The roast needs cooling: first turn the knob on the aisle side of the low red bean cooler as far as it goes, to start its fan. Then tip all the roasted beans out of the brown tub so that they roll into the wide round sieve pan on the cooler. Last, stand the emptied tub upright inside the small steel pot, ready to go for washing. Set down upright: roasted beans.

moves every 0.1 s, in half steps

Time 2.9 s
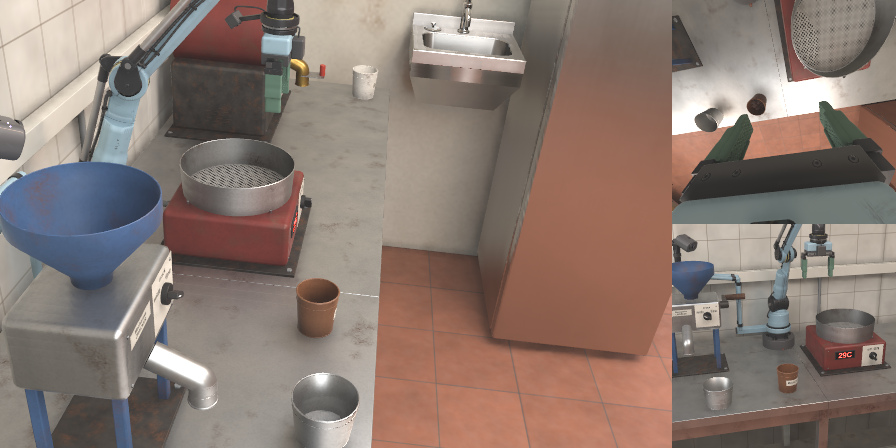C531 R483619562500600500508500600094

hold
R505504503500494500500
R507510507502486502500
R509516515504476501500
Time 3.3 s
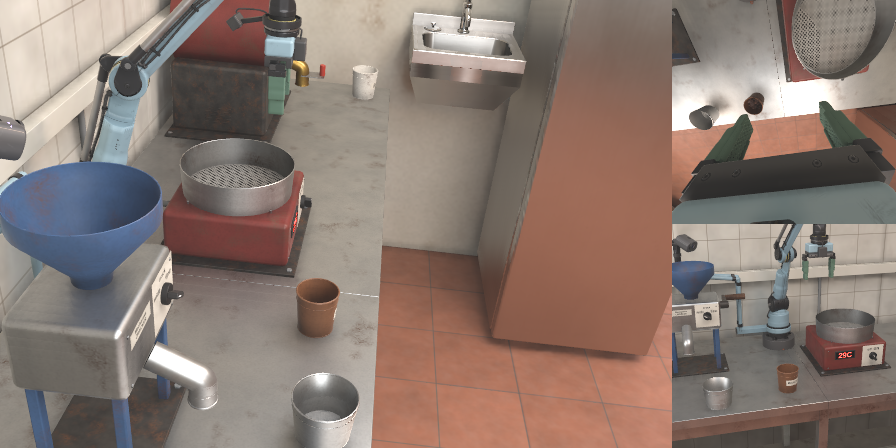C531 R484620563500600501503499600094

R510522519506468501496
R512524522508462500500
R514526522509460502493
R514526522508460500500
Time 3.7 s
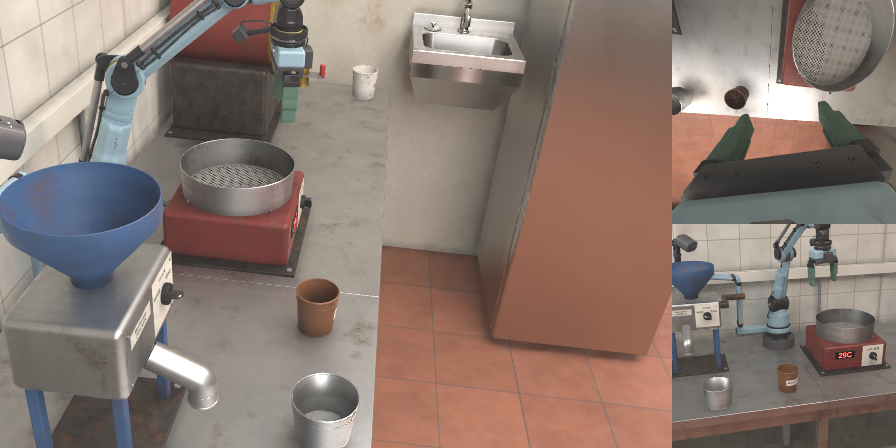C531 R486625568498600506475493596087

R515528524508460500494
R515528524508460500500
R515528524508460499500
R514528522508462499500
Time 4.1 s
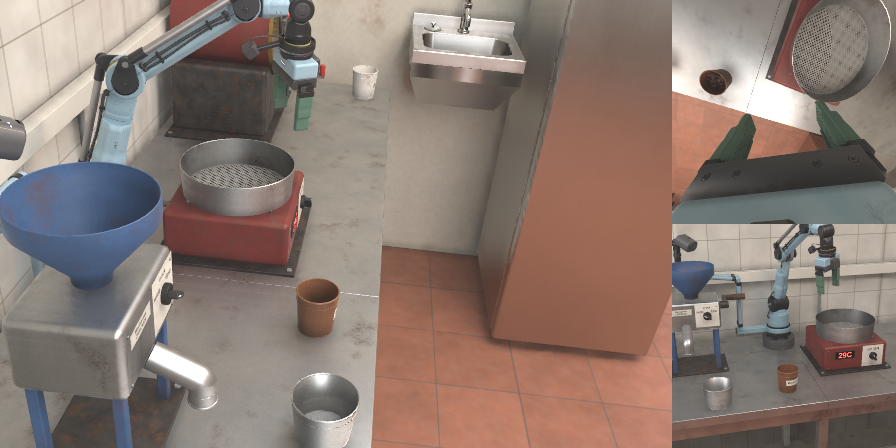C531 R489631572496599511448488585085

R514528522510462498495
R515528524510460498500
R515530524510460498500
R515530524510462498500
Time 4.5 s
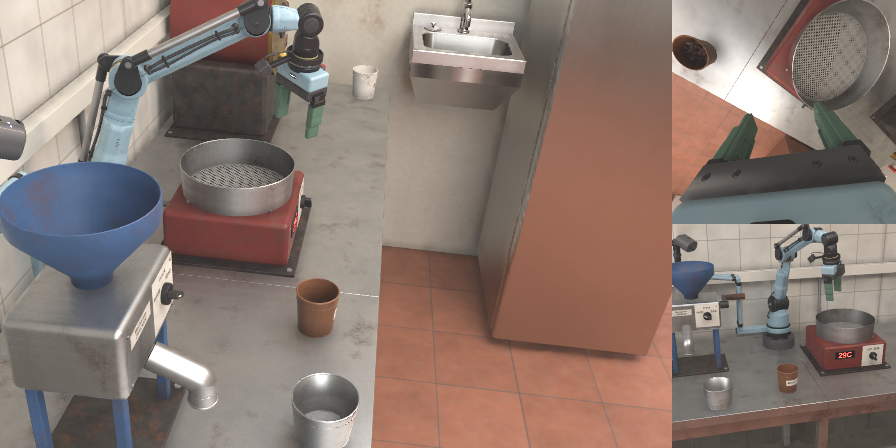C531 R492637577493598516427484566080

R515530524509462496496
R515530524509460496500
R515530524511460496500
R515530524511460494500
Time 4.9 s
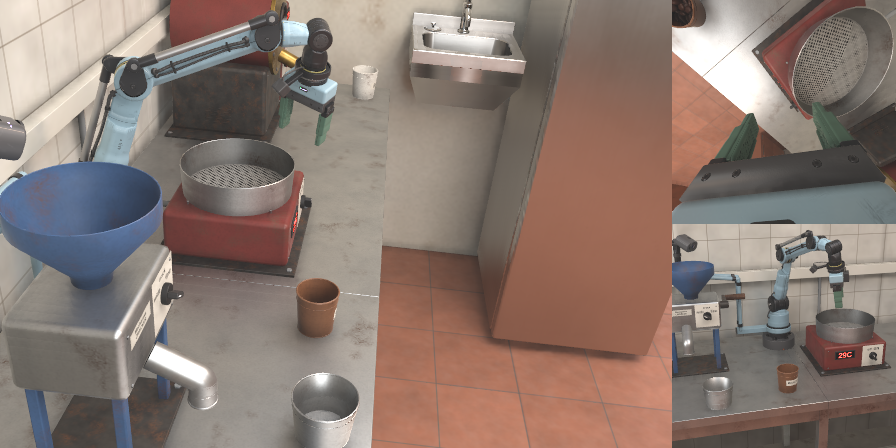C531 R495643582490597520412482545076

R515530524511462494495
R515530524511462494500
R515532524511462494500
R515532524511462494500
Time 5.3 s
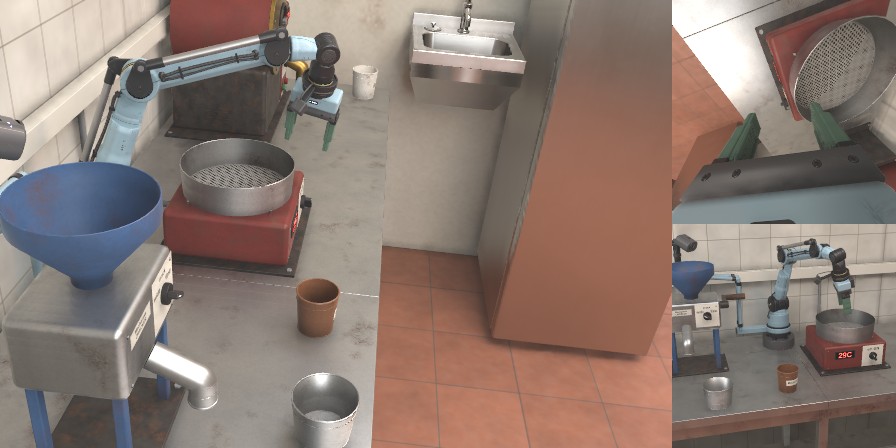C531 R498650587488596526402484514071

R515532524511462494496
R513532524511462494500
R513532524513462492500
R513534524513462492500
